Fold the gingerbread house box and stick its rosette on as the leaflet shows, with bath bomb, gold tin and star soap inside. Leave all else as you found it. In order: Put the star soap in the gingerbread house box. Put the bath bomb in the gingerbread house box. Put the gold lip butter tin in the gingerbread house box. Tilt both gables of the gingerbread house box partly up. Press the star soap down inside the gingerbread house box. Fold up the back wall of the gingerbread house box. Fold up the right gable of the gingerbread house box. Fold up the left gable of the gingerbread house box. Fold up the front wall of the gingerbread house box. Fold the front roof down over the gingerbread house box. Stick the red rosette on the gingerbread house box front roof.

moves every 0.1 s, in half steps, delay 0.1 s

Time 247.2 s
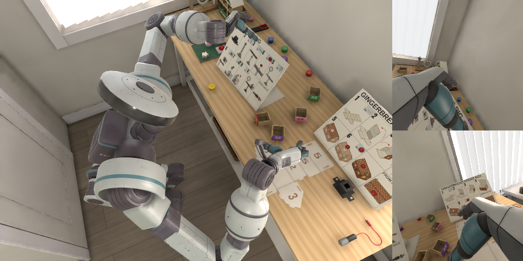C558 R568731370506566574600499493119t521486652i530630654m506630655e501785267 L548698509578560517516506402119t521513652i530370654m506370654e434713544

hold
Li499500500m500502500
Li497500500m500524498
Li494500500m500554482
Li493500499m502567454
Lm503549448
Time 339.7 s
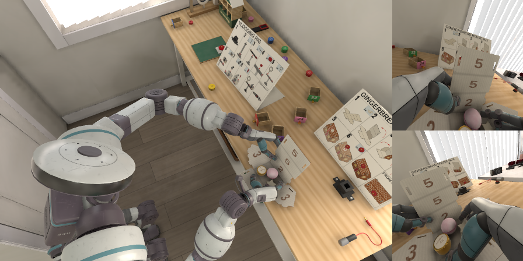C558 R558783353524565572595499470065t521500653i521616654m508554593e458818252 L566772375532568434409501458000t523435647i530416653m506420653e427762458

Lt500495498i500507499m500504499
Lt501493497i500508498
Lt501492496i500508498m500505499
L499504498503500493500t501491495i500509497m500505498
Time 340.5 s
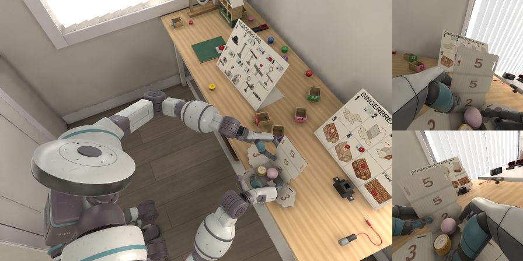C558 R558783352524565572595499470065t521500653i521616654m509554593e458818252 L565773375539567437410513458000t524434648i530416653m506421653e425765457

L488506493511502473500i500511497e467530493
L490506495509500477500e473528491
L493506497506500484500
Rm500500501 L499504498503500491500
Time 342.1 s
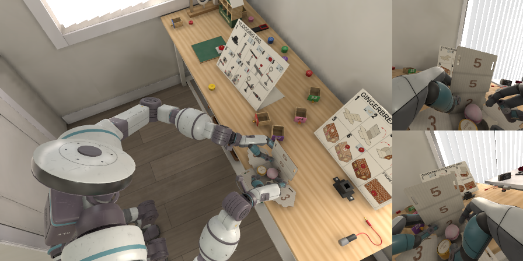C558 R558774352519566573598495480037t522517645i523597643m509554593e465815248 L563773374553563443415536461000t524434648i530416653m506422653e416774454

R496492472487470480500t501502496i500500499
R495492470487470480500 Lt499490495
R495492467487470480500
R494494466489470479500
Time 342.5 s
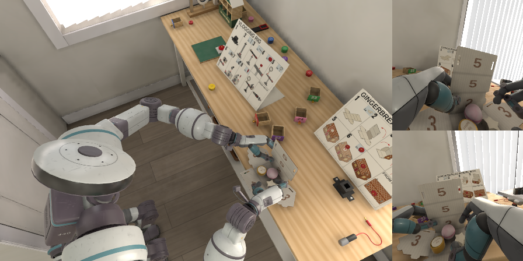C558 R556772345513572569597477505034t523520640i523596641m509554593e471808230 L563773374553563443415536461000t524434648i530416653m506422653e416774455

R496494464489472479500
R496496464489472479500
R499498465489470479500
R501498466490470478500
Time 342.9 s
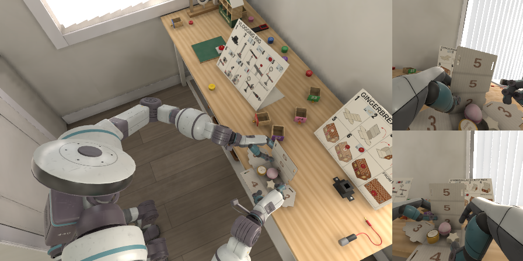C558 R555770337511576564589464527035t523520640i523597641m509554593e473799212 L563773374553563443415536461000t524434648i530416653m506422653e416774455

R504498466490472478500
R505498468490472478500
R508498468490470478500
R511500469492470477500
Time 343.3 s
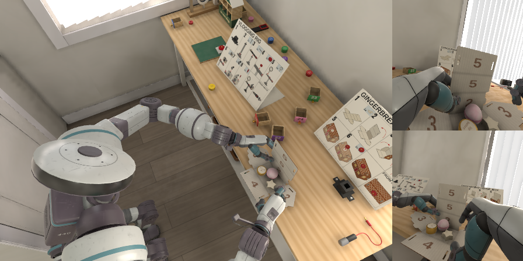C558 R556770330512579561574452547035t523520640i523597641m509554593e476786195 L563773374553563443415536461000t524434648i530416653m506422653e416774455

R515502471492472477500
R519500474493472478500
R521500477493470478500
R524502477495470477500
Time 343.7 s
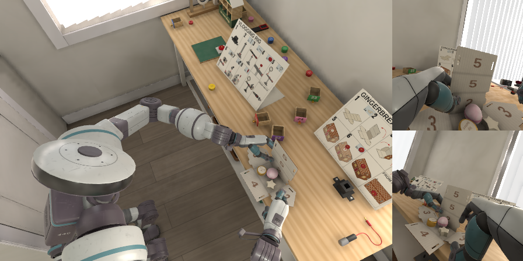C558 R559770324513580559554445564035t523520640i523596641m509554593e480769182 L563773374553563443415536461000t524434648i530416653m506422653e416774454

R526502481495472477500
R528502484495472477500
R530502488493470478500
R531504492494468480500
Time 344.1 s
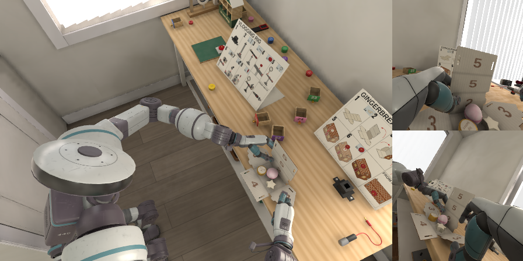C558 R564770321515580558532441574035t523520640i523596641m509554593e484762179 L562773374553563443415536461000t524434648i530416653m506422653e416774454

R532502494496468479500
R531506496496468479500
R531506499496468479500
R530506502494468480500e538510547
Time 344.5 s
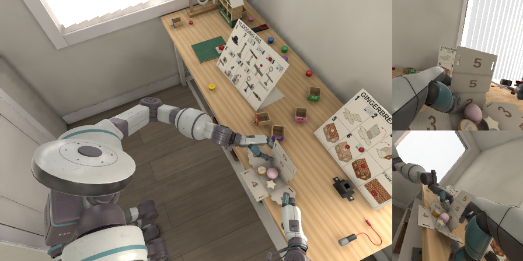C558 R571770319514579559501440580035t523520640i523596641m509554593e488768188 L563773374553563444415536461000t524434648i530416653m506422653e416774454

R528508506495468482500e541502548 Lt498489495i500511498
R525510505494468483500e542500549
R520512509494468483500e540500550
R515512509494468483500
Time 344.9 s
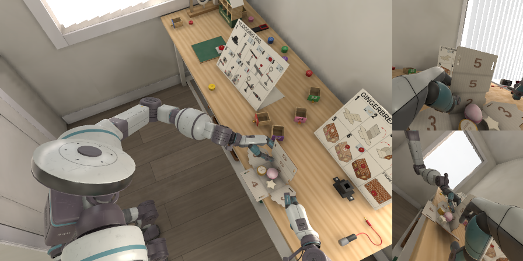C558 R575772320511579560477443579035t523520640i523596641m509554593e496770199 L563773374553563444415536461000t523434648i530415654m506421653e416774454

R510512508494472487500 Li500513497m500507498
R504510507495480492500
R502506503497490495500
hold
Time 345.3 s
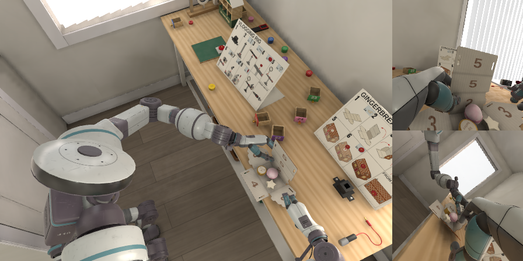C558 R577774322507580559455450574035t523520640i523596641m509554593e503769207 L563773374553563443416536461000t523434648i530415654m506422654e416774454

R502500499498500501500
hold
R501504502
R496518512
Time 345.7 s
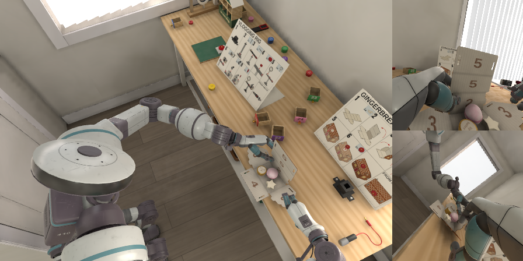C558 R577774322507581558455450574035t523520640i523596641m509554593e503769208 L563773374553563443416536461000t523434648i530416654m506422654e416774454

R494528523498498501500 Lt498488494
R489522534500496500500
R486506538500496500500
R485488536500494500500
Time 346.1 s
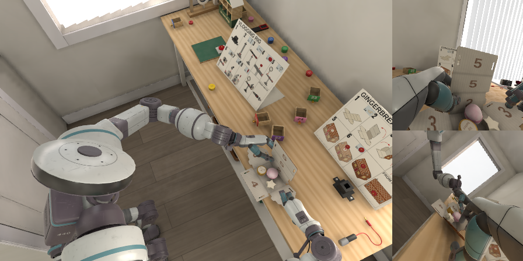C558 R575778327506581558454450574035t523520640i523596641m509554593e504771210 L563773374553563443416536461000t523434648i530415654m506422654e416774454

R492474532500492500500
R495468532500490500500
R496470538500488500500e529484534
R498472542500488500500
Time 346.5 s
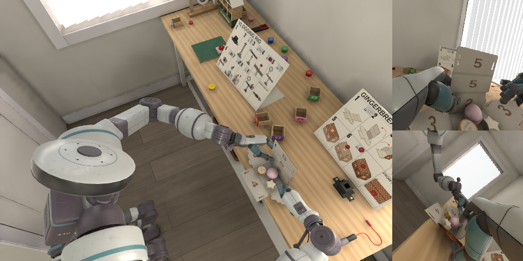C558 R573773334502581558449450571035t523520640i523596641m509554593e507771216 L563773374553563443416536461000t523434648i530415654m506422654e416774454

R500478543500486500500
R498486544500486500500
R497490543500488500500
R495494537500490500500
